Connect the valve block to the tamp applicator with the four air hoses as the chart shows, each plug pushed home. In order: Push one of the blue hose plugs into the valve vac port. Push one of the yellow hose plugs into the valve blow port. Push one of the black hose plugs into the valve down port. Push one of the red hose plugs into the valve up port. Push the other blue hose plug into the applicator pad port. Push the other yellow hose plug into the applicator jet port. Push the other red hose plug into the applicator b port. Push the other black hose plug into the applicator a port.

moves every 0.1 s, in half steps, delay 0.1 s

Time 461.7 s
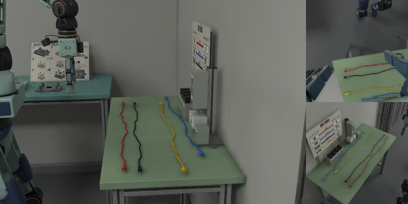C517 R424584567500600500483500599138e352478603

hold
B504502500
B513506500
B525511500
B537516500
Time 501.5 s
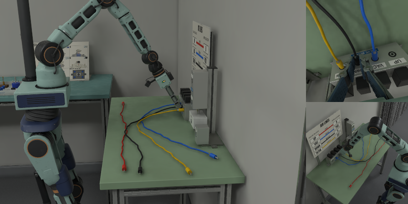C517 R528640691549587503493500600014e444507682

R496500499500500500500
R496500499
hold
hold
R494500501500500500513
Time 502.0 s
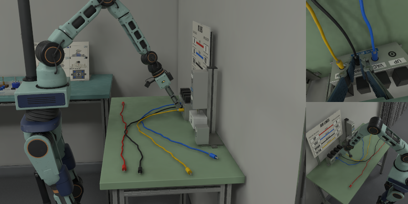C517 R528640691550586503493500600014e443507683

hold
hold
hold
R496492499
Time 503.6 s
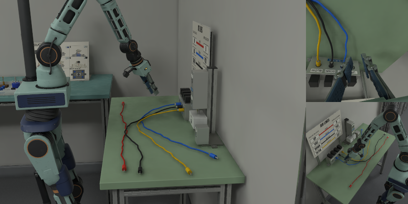C517 R496624706540586530438501578027e430488661

R440502537502462501500
R439506538502462501500
R442508538502464501500
R442512538500462503500
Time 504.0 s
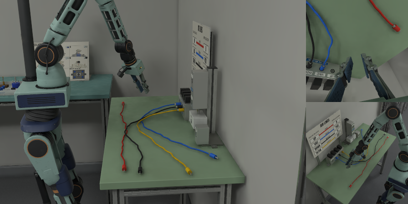C517 R483624714530587540418501558027e431488652

R439514538499462502500
R440516537500464500500
R439518538502464501500
R442518538502464501500
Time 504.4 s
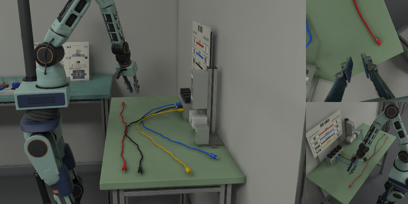C517 R469627722517587547406501533027e435491648

R442520538502462501500
R446528539499462502500
R458540540499466502500
R470546538502472501500
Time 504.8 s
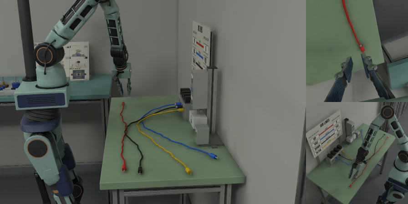C517 R458632731503587549400500506027e443498647

R484544530500480500500
R494528518500488500500
R498512509
hold
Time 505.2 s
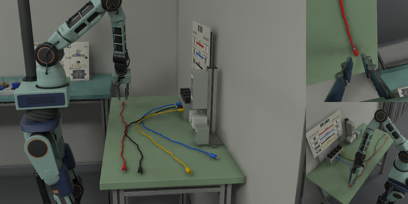C517 R454640736496587550400500492027e452506652

hold
R501514498
R501526496500498500500
R501530496
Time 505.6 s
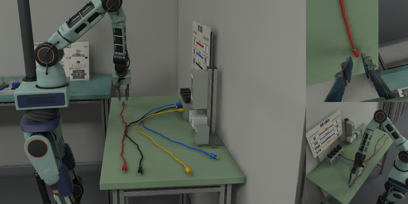C517 R455642736496587550400500492028e452507653

R502526497
R501522498
R500518500
hold
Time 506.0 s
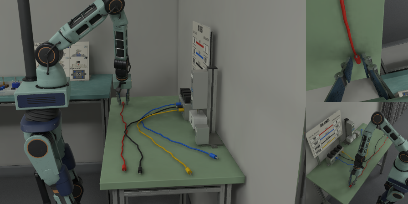C517 R455648736496587550400500491027e454510657

R500504500
hold
R500504500500500500490
R500504500500500500490
R501504498500500500490
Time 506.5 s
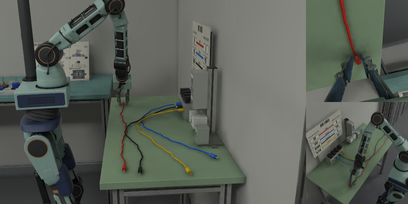C517 R455648736496586550400500491026e455511658

R503502500498500499482
hold
R503502500
hold
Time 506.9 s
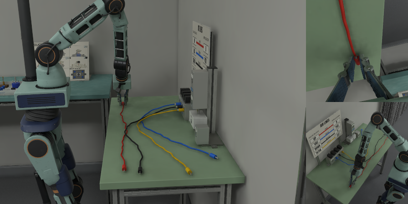C517 R454648736496587550400500491015e454510658

hold
hold
hold
R503486500500504500500
R503466500500510500500
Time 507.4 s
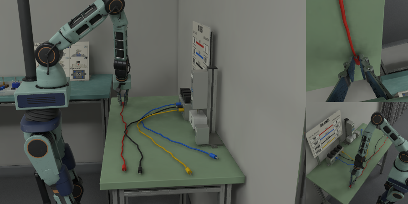C517 R455648735496587550400500491014e454510658

R507440498500518500500
R514424496500526500500
R521422493500530500500
R526428490500534500500
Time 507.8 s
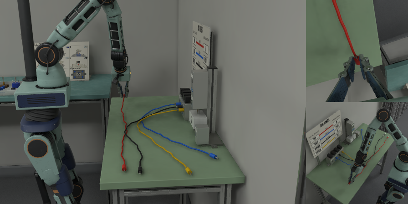C517 R457634735504587550400500507014e446500655

R529432490502536501500
R531436489502536501500
R534442489500534500500
R538446487500534500500
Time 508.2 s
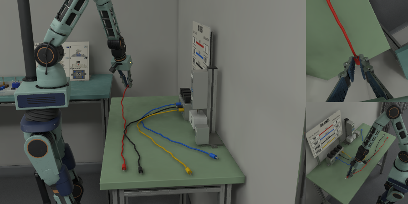C517 R464620732517587547406500534014e431489652

R542456485500536500500e452476503
R549464483500536500500
R558472482501536498500
R562482480501536498500
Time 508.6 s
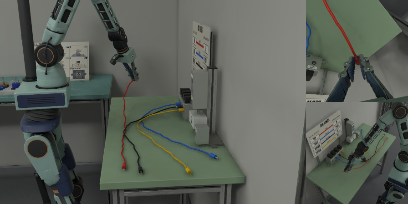C517 R474611729528587541418499557014e421483653

R564494477498536499500
R565504475498536499500
R561516477500536500500
R555526479500536500500
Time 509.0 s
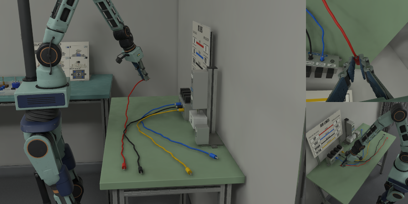C517 R487611724538587532436499577014e418483661

R551536481500536497500
R545546485500536497500
R541554487498536499500
R540562485498536499500
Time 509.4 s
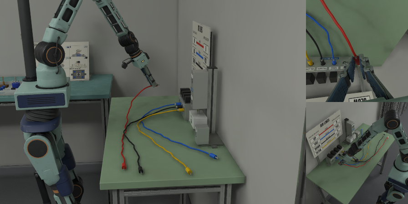C517 R498620720545587521459499591014e420487677

R540564488498536499500
R543564491498534499500
R551558494498528499500
R557546496500520497500
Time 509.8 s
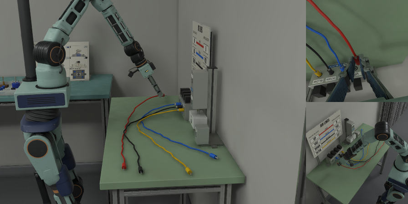C517 R507633718549587508484500599014e423499696

R550532499500514500500
R538520500500508500500
R520510501
hold
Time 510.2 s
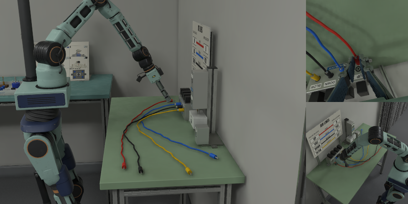C517 R517639718550587503493500600014e430508701

hold
R500500500
hold
R500500500500502500500
hold
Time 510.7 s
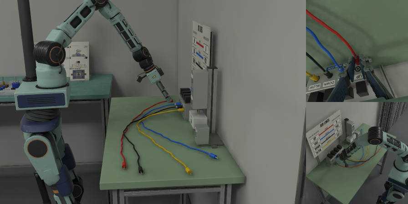C517 R517639718550587503493500600014e431509701

R501500498
R509500492
R517502488
R517502491
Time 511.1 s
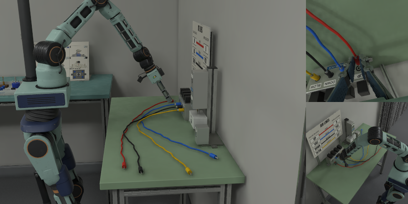C517 R518639717550587503494500600014e431509701

R517500495
R515498497
R514500498
R514500501
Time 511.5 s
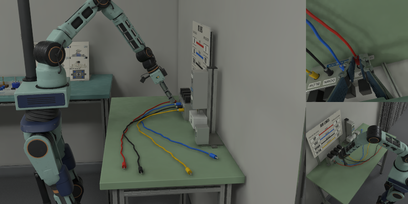C517 R522640715550587503494500600014e434510699

R512500502
R507498501
hold
hold
R513498500
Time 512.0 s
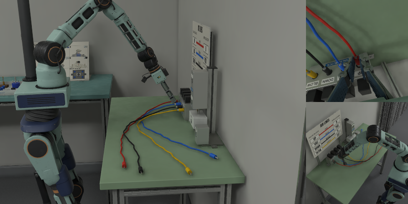C517 R523640716549587503494500600014e436510698

R518498499501500496500
R523496500
R523496500
R528496500501502496500
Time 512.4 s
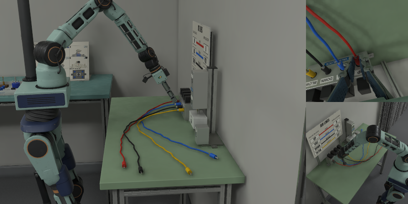C517 R525640716550587503494500600014e437511698

R533494500
hold
hold
R516496500
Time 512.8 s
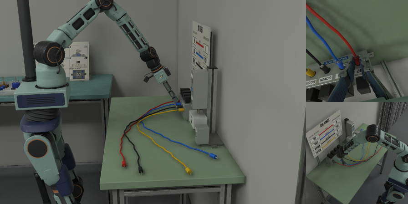C517 R526640716549587503494500600014e438511696

R508498499501500496500
R503500500
R496500499500500500500
R496500499
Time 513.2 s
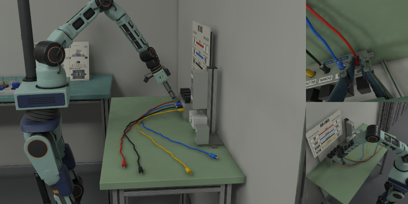C517 R526640716550586503494500600014e437511697

hold
hold
R496500499500502500513
hold
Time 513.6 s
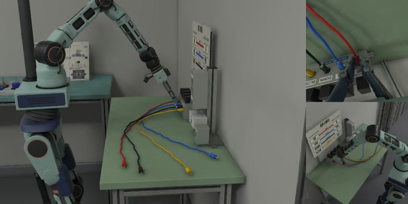C517 R526640716550586503494500600014e437511697

hold
hold
R496494499
R486480499500502500500
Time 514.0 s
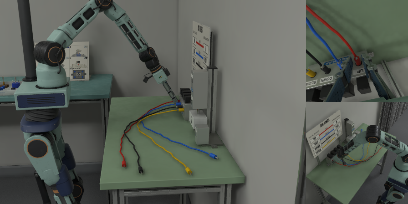C517 R526640716550586503495500600027e437511698

R471462492500506500500
R456448478500512500500
R449452455499514502500
R451466430499516502500
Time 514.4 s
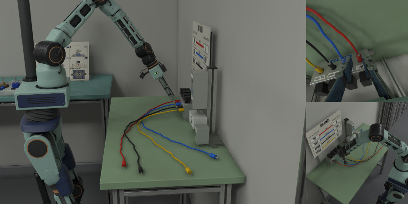C517 R520632714550586501499500600027e430504697

R454482413500516500500
R454490407500516500500
R455492406499516502500
R456492404499516502500
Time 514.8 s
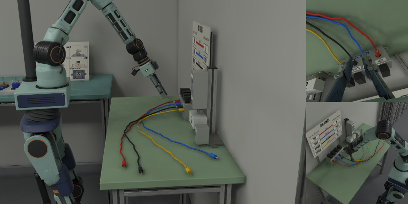C517 R509627697550586495510499599027e421496694

R459494404499516502500
R457494402500518500500
R463494402500518500500
R469496401497516500500
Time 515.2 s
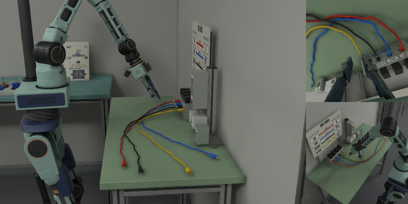C517 R500625675549587489523499597027e417491689

R480496397497516500500
R490498397499518502500
R500498393499520502500
R510500393500520500500
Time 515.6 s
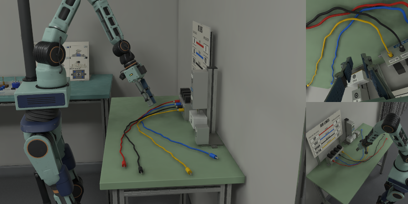C517 R495624653547587483535500594027e418489682

R521502399500518500500
R531504400499518502500
R541504403497518500500
R548506408498518499500
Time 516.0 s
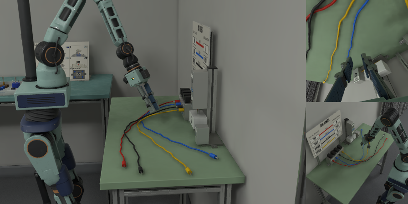C517 R499625631544587477547500588027e427489670

R555506411500518500500
R560506415500518500500
R566508417498516499500
R568508424498514499500e544534438
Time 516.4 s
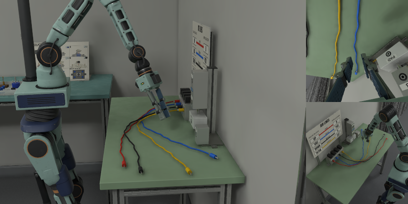C517 R511626611540587471559500581027e438494657

R570508425500514500500e541536433
R571508423501516498500e540542440
R572510425500516497500e541548445
R571508426500514497500e538552449
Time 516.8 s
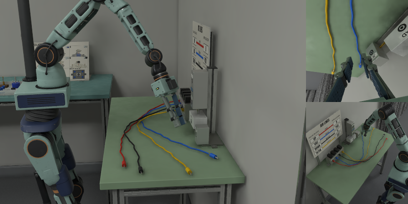C517 R526628594536587466568500573027e447502642

R571510426498514499500e540558450
R570512428498514499500e539564454
R567522431500514497500
R560534438500514497500
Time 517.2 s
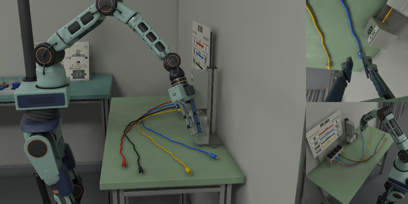C517 R541631578532587462576501565027e456515631

R543540452498514499500
R526538470498510499500
R513526487
R505512497
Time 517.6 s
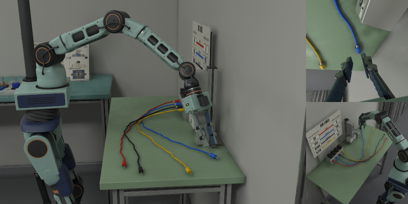C517 R551639567527587459583501556027e463531624

R503502500498500499500
hold
hold
R503514510
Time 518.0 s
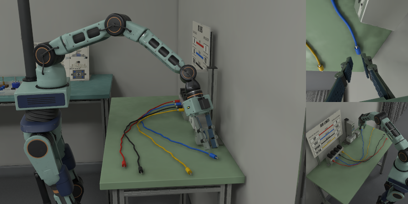C517 R552640566528587459583500556027e464533624

R505526517
R504532514498498499500
R502528507
R499524504501500498500
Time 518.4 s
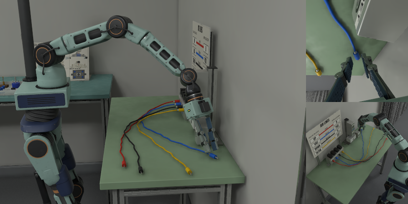C517 R552645568528586458582500557027e465536626

R500520503
R502512501
hold
hold
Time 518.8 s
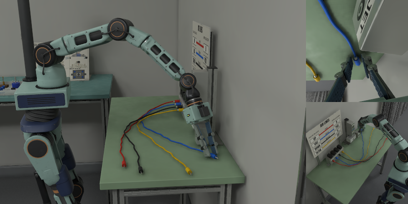C517 R552649569529586459583500556027e466538626

R500502500500500500472
hold
hold
hold
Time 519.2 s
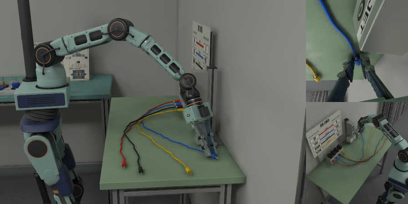C517 R552649569529586459583500556015e466538626

hold
hold
hold
hold
R499482502500496500500
